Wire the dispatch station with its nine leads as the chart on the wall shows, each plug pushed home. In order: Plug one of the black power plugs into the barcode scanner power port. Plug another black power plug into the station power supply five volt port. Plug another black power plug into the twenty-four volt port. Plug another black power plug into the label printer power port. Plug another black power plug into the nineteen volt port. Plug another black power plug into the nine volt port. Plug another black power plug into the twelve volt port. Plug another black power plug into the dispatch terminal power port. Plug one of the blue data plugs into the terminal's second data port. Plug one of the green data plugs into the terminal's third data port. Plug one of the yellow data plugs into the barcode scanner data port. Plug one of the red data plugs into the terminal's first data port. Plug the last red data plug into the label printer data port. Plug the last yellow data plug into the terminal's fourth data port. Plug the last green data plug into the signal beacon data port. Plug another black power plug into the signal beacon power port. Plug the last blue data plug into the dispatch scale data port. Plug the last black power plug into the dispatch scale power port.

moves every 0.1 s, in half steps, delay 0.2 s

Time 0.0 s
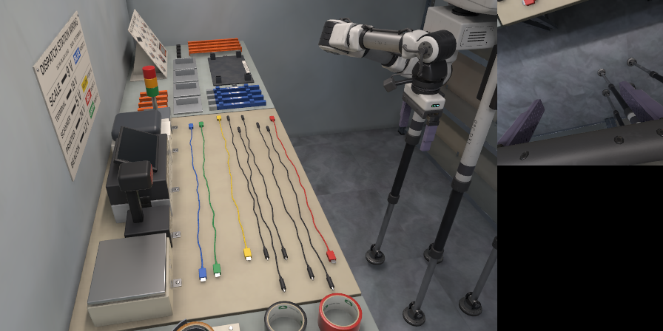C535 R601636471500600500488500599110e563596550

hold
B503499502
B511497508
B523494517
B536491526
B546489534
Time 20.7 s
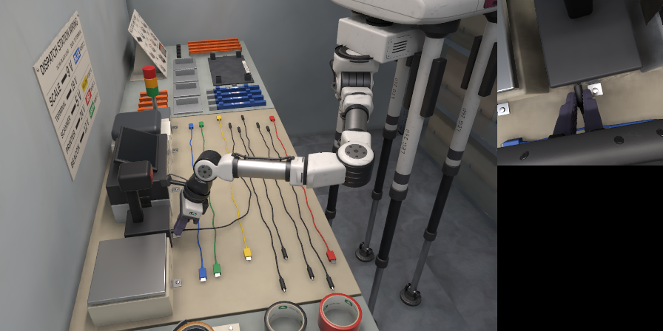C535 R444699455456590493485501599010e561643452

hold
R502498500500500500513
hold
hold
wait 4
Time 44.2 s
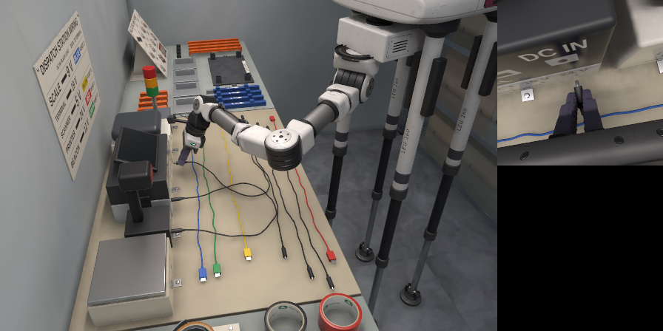C535 R435699539456590493485500599010e519645473

R477498495
R475498492
R475500492
hold
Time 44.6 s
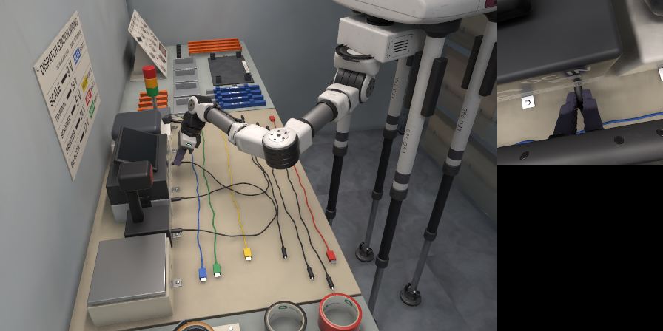C535 R432699539457590493485500599010e517645474

hold
R492498498
R500498500
R501498502
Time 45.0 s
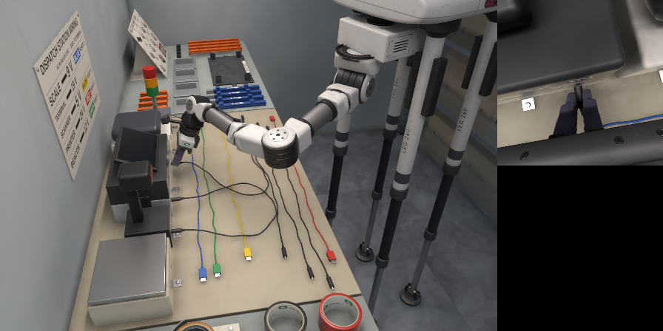C535 R431699538458591494485500599010e517645475

R501498502
hold
hold
R501498502500500500513
hold
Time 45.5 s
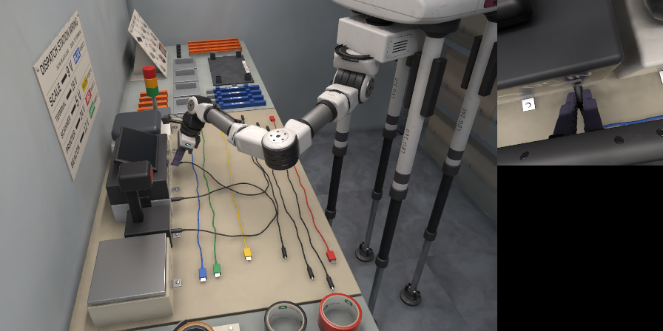C535 R431699538456590493485500599010e517645474

hold
hold
hold
hold
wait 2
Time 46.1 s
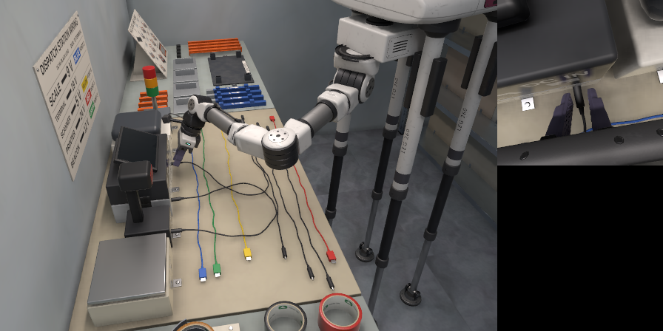C535 R431699539456590493485500599023e517645475

R515472506500504500500e504480491
R532448514500508500500e508468485
R558450532500518500500e515472481
R578472551500526500500e519490482
R590490564500534500500e518500486
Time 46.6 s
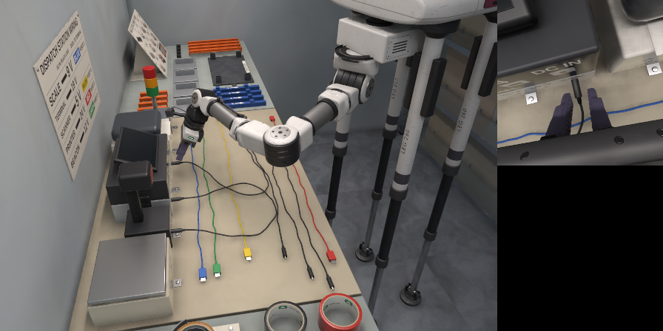C535 R436692541456589495489500599023e518642473

R588498570500538500500e512504491
R580502570500540498500e505502497
R570502568500538498500e498500501
R561500566500538498500e492502506
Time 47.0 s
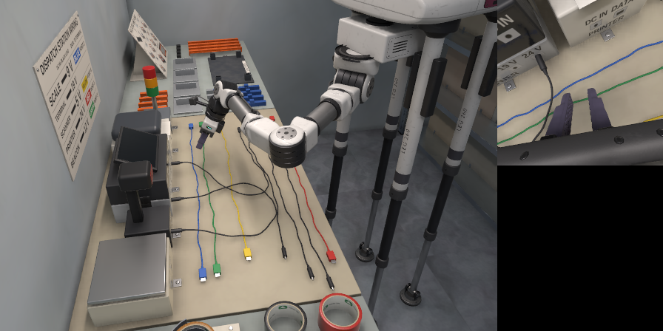C535 R454690554455589506514500599023e521641470

R556500567500540500500e487498511
R552500566500540500500
R550500565500540500500
R547500564500540498500
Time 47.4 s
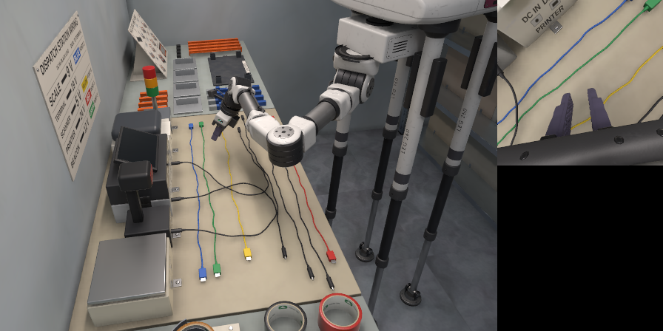C535 R465690566459590516537500593023e520641471

R547500564500540498500
R545502564500540500500e474496525
R545502562500538500500
R541502561500538500500
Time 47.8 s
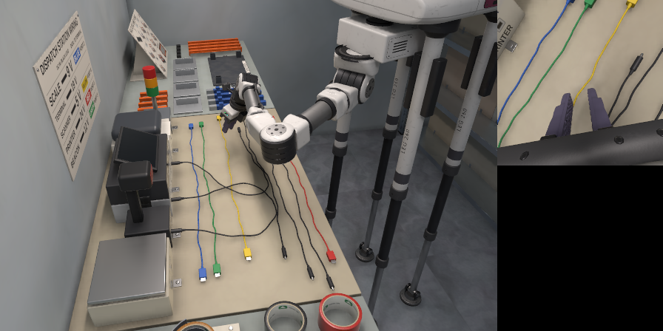C535 R476690581466590528565500576023e516641475

R535504560500540498500
R527510560500540498500
R521512558500540500500
R513516557500538500500e471500538
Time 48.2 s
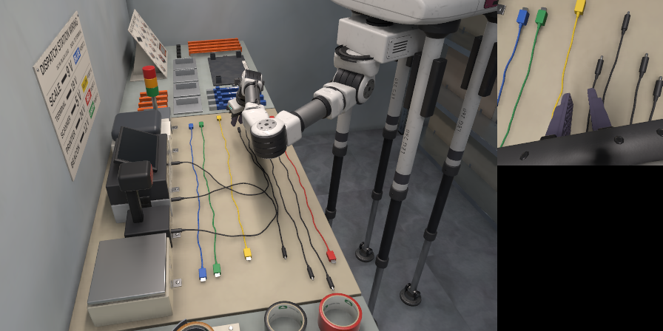C535 R484691594476590536584500555023e510641481

R506518553500538500500
R495522548500536500500
R490524541500532500500
R491516522502518500500
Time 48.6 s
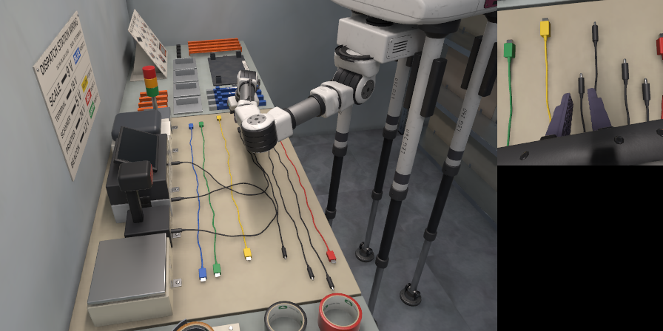C535 R487694605487590541595500530023e503641489

R496504507502506500500
hold
R500498500500500500500
R500500500
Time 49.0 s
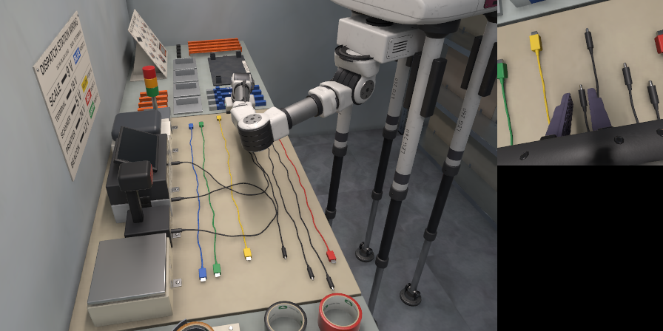C535 R485697609492590543598500519023e501643494

R500504500
R501522496500504500500
R502538492498506500500
R502542492498506500500
R499534496e502508499
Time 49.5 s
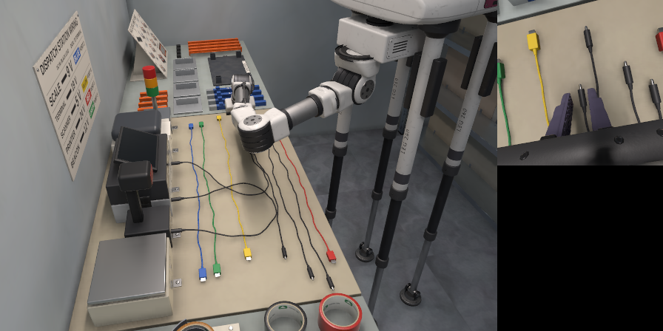C535 R486699609493590543599500517023e501644494

R499530498
R500524500
R500516500
hold
